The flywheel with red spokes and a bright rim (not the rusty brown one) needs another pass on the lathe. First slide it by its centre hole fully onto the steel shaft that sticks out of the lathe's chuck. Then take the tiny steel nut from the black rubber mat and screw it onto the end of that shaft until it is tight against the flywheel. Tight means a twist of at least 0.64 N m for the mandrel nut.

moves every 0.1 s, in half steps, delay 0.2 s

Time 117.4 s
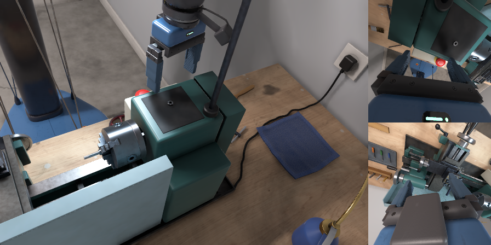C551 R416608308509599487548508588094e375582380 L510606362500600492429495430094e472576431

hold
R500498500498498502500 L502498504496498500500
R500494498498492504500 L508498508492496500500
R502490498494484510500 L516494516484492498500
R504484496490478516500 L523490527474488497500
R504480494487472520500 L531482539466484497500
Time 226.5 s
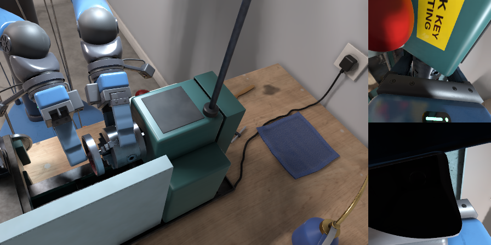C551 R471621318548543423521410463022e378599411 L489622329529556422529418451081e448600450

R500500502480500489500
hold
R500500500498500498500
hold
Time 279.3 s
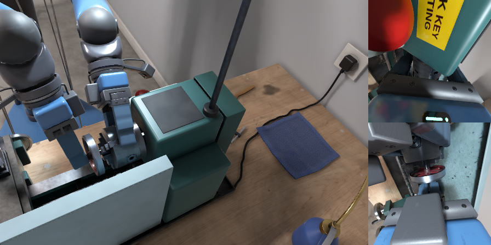C551 R471622319537587466544452424009e391581392 L489622329529556422529418451081e448600450

hold
R500498500498500498500
R500498500490502496500
R500500500478504491500
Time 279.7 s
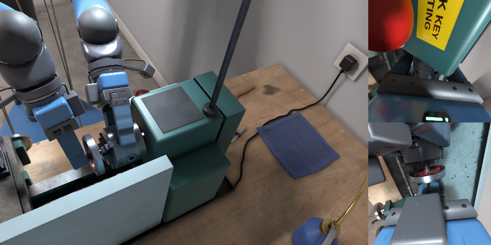C551 R471622319537586465544451425022e391582393 L489622329529556422529418451081e448600450

R500500498458506485500
R500498498441508476500
R498498498437510472500
R498496498441508470500
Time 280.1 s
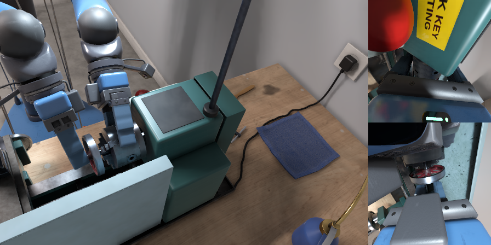C551 R471622318544568441534427441022e384593403 L489622329529556422529418451081e448600450

R500496500447506473500
R500498502459504479500
R502498502468502483500
R502498500480500487500
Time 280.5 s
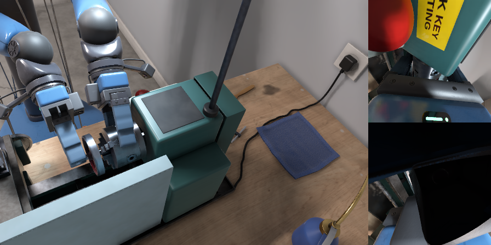C551 R471621318550531419516405473022e377600412 L489622329529556422529418451081e448600450

hold
R500498500
R498500500498500500500
hold
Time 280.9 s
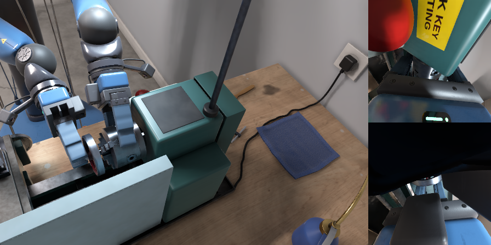C551 R471621318551521417510402482022e376601413 L489622329529556422529418451081e448600450

hold
R500498500500500500478
R500498500502500502500
R500500500510500504500
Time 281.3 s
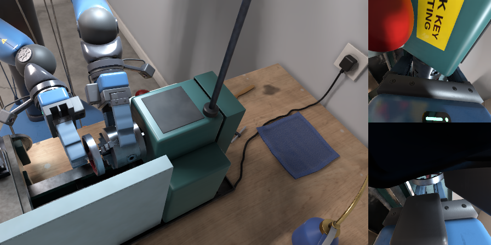C551 R471621318551520417510402482022e376601413 L489622329529556422529418451081e448600450

R500500498518500508500
R500500498528498517500
R500502500537498521500
R500502500547496525500
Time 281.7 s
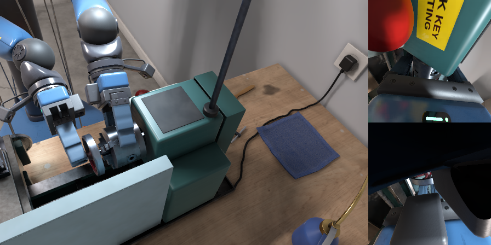C551 R471621318550535420518406470010e377600412 L489622329529556422529418451081e448600450

R500504500561492530500
R500504500569490530500
R500502502561492524500
R500502502546494517500
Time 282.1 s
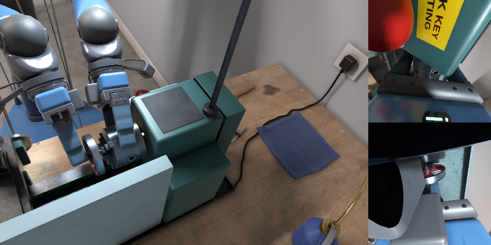C551 R471622319542574448537433436009e386590400 L489622329529556422529418451081e448600450

R500500502524496509500
hold
R500498500
hold
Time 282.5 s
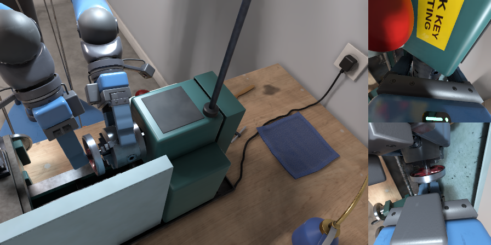C551 R471622319537586466544451425009e391582393 L489622329529556422529418451081e448600450

R500498500500500500513
hold
R500498500498500500500
R500498500490502496500
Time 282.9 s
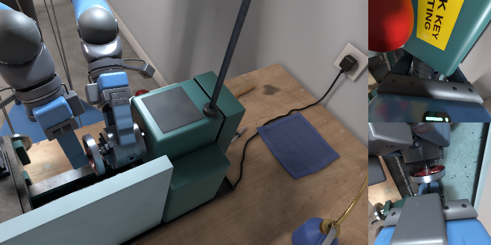C551 R471622319537586466544451425009e391582393 L489622329529556422529418451081e448600450

R500500500478504491500
R500500498458506485500
R500498498443508477500
R498498498439510472500
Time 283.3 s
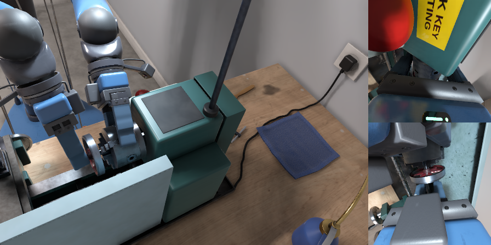C551 R471622318541576450539436434022e387589399 L489622329529556422529418451081e448600450

R498496498441508470500
R500494500447506473500
R502496502459504477500
R502498502466502481500
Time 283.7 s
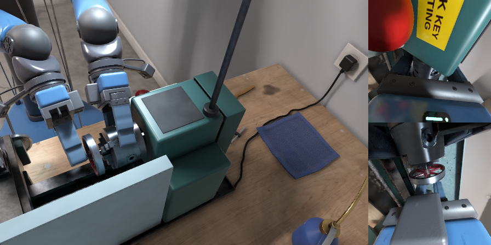C551 R471621318549538422519408467022e378599411 L489622329529556422529418451081e448600450

R500500502478500489500
hold
hold
hold
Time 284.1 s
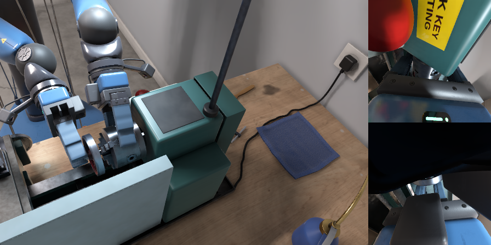C551 R471621319551521417511402482022e376601413 L489622329529556422529418451081e448600450

R500500498500500500478
R500500498502500500500
R498500498508500504500
R498500498518500510500
R498500498530500517500
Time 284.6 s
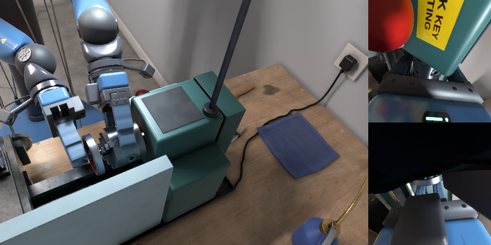C551 R471621318551524417512403480011e376601413 L489622329529556422529418451081e448600450

R500502498539498521500
R500502498545496523500
R500504500559492528500
R500504500569490530500
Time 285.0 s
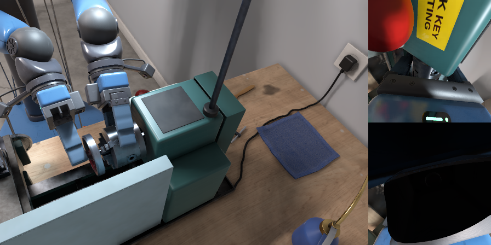C551 R471622318547553429526415454009e380597408 L489622329529556422529418451081e448600450

R500502500561490526500
R498502500546494517500
R498500500524498509500
hold
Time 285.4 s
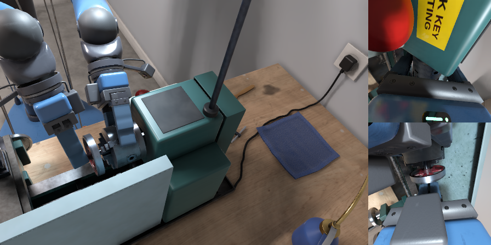C551 R471622319538585463543448426009e390583394 L489622329529556422529418451081e448600450

hold
R500498500500500500513
hold
R500498500492502496500
R500498498478504491500
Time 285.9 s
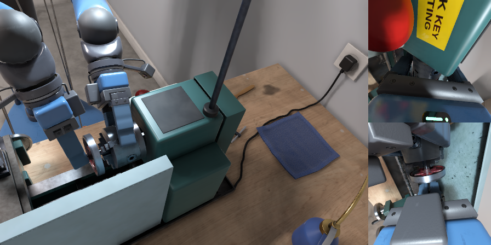C551 R471622319537586465544451425009e391581392 L489622329529556422529418451081e448600450

R500498498458506485500
R500500498443508477500
R500498498439508472500
R498496498441508472500
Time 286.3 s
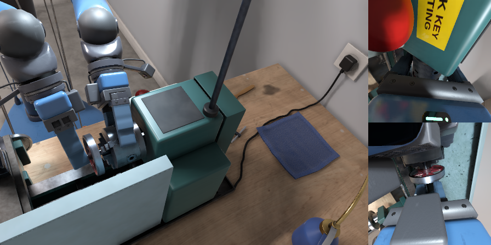C551 R471622318543568441534427440022e384592403 L489622329529556422529418451081e448600450

R500496500447506473500
R500498502457504477500
R502500502466502481500
R502500502478500487500
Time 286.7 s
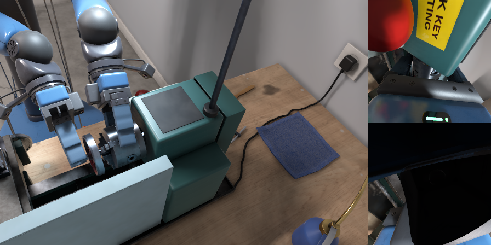C551 R471621318550531419516405473022e377600412 L489622329529556422529418451081e448600450

hold
hold
R498498500500500500478
R498498500502500502500
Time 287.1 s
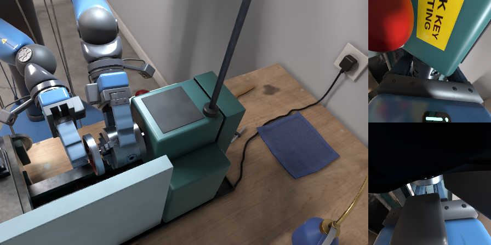C551 R471621318551521417510402482022e376601413 L489622329529556422529418451081e448600450

R498500500508500504500
R500500498516500508500
R500500498530500517500
R500502498539498521500
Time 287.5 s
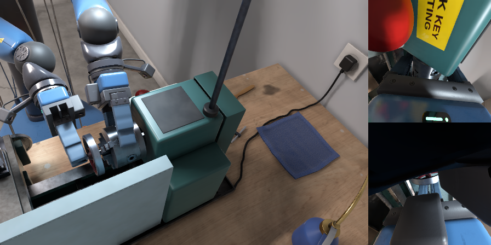C551 R471621318550528418514404476010e377600413 L489622329529556422529418451081e448600450

R500502498547496523500
R500504498559492530500
R500504500569488532500
R500502502561490526500
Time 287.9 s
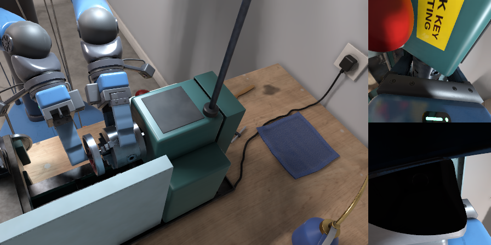C551 R471622318543569442535428440009e383594405 L489622329529556422529418451081e448600450

R498502502546494517500
R498500500524498509500
hold
R500498500
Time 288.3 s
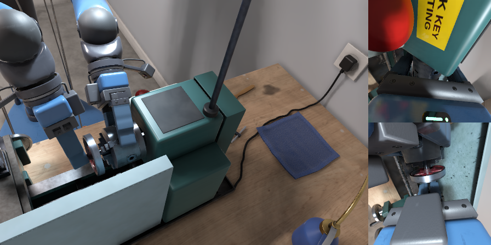C551 R471622319537586466544451425009e391582393 L489622329529556422529418451081e448600450

hold
hold
hold
R498498500
hold
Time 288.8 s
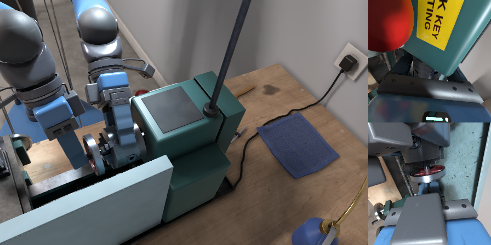C551 R471622319537586466544451425009e391582393 L489622329529556422529418451081e448600450

hold
R498496500500500500513
hold
R500496500492500496500
R500498500480502491500
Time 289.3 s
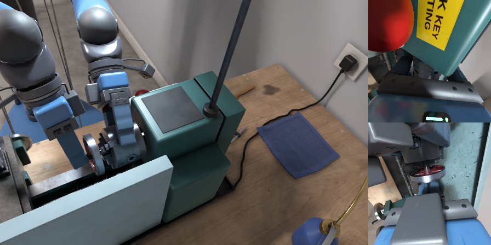C551 R471622319536586465544451425012e391582393 L489622329529556422529418451081e448600450

R500502500460506485500
R500500498443510477500
R500498498437510472500
R500494498439508470500
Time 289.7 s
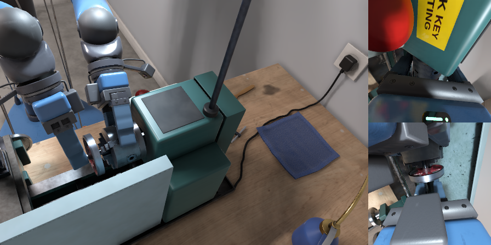C551 R471622318542573446537432436022e384592403 L489622329529556422529418451081e448600450

R500494500445506473500
R500498502457504477500
R502500504466502481500
R502500502480500487500
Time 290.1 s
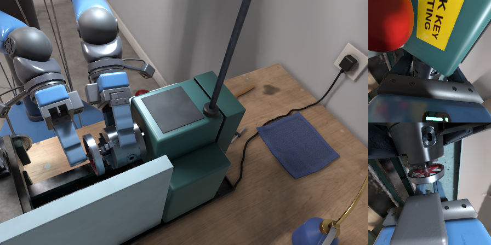C551 R471621318549534420517406470022e377600412 L489622329529556422529418451081e448600450

hold
R500498500498500500500
hold
hold
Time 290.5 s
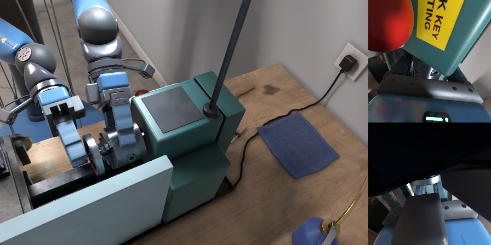C551 R471621318551521417510402482022e376601413 L489622329529556422529418451081e448600450

R500500500500500500478
R500500500502500500500
R498500498508500504500
R498500498516500510500
R498500498530498517500
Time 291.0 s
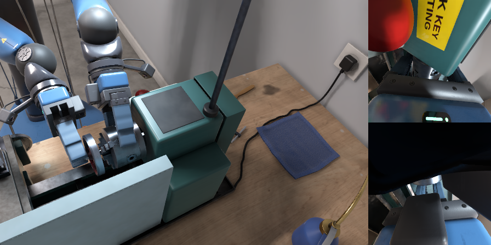C551 R471621319551522417511403481010e376601413 L489622329529556422529418451081e448600450

R498500498539498521500
R498502498545496523500
R498504498559492528500
R500504500569490532500
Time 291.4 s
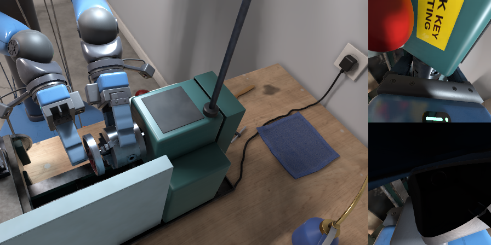C551 R471622319547548426524412458009e380597409 L489622329529556422529418451081e448600450

R498502500563490526500
R498502500546494517500
R498500500524498509500
hold
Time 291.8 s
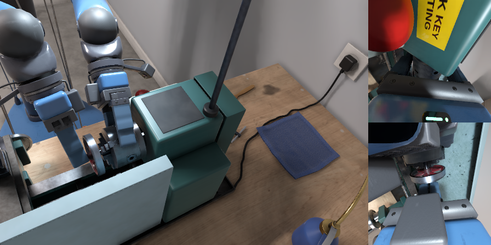C551 R471622319539583460542445428009e390583394 L489622329529556422529418451081e448600450

hold
R498498498500500500513
R498498498498500500500
R498498498492502498500
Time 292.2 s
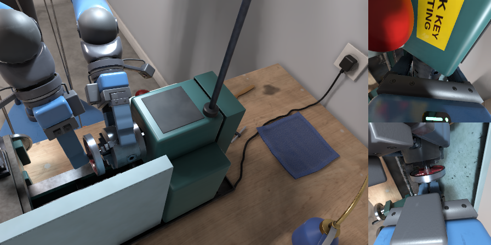C551 R471622319537586466544451424009e391582393 L489622329529556422529418451081e448600450

R498498498480502493500
R500500500460506485500
R502498498443510477500
R500498498437510472500
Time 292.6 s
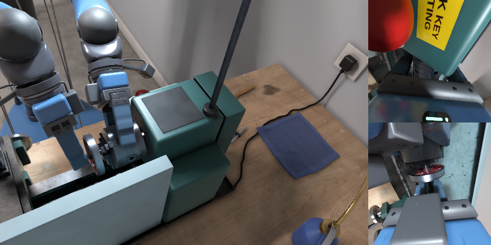C551 R471622318541577451539437433022e387588399 L489622329529556422529418451081e448600450

R500496500439508470500
R500496500447506473500
R500496500459502477500
R502498502466502481500
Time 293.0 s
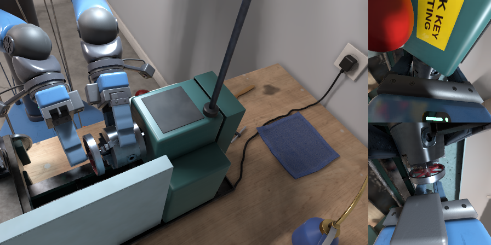C551 R471621318548539422519408466022e378599411 L489622329529556422529418451081e448600450

R502500504478500487500
R502498502490500496500
hold
R500498500500500500500
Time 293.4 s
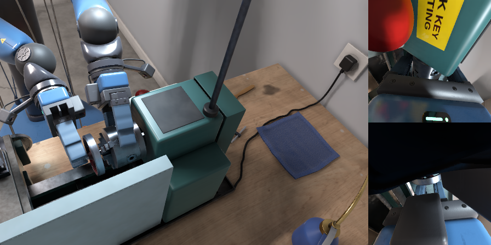C551 R471621318551521417511402482022e376601413 L489622329529556422529418451081e448600450

hold
hold
R498500500500500500478
R498500500502500500500
R500502498508500504500
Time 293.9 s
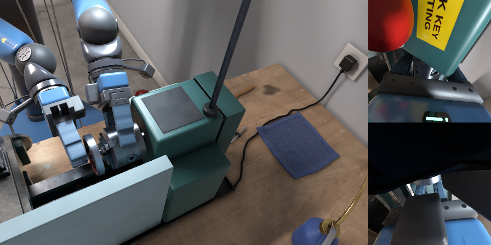C551 R471621318551521417511402482022e376601413 L489622329529556422529418451081e448600450

R500502498516500510500
R500500498530498517500
R500500500539498521500
R500502500545496523500
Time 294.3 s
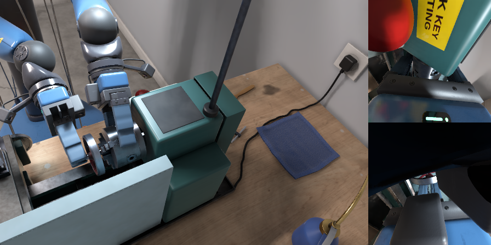C551 R471621318550531419516405473010e377600412 L489622329529556422529418451081e448600450

R500504500559492528500
R500504500569490530500
R500502502563490526500
R498500502546494519500
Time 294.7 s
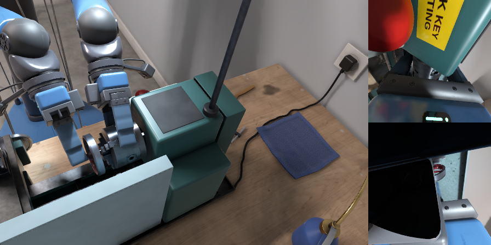C551 R471622318544569442534428440009e386590400 L489622329529556422529418451081e448600450

R498498502524498509500
hold
hold
R500498500500500500513
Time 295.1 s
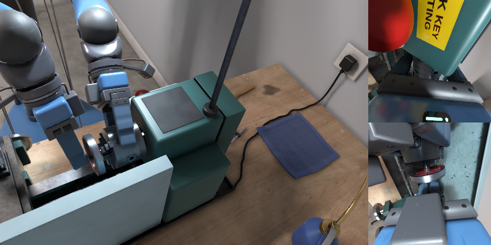C551 R471623319537587466544452424009e391582393 L489622329529556422529418451081e448600450

R500498500498500500500
R500496500490500496500
R500498500480502491500
R500498498460506485500
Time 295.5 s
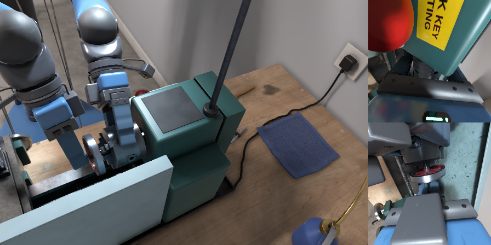C551 R471622319537586464544450425009e390583394 L489622329529556422529418451081e448600450

R500500498443510479500
R498498498439510472500
R498496498441508470500
R500496500447506473500
